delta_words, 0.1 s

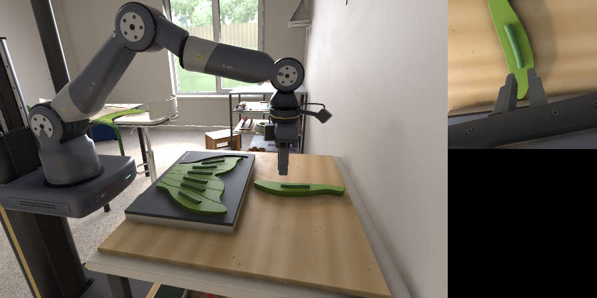R 134 266 557, 0 100 0, -11 0 -99, 18. Base. Camera 348, -2 35 94, 100 4 0

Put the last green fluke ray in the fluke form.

R right 2 tipaway 0 B500500500
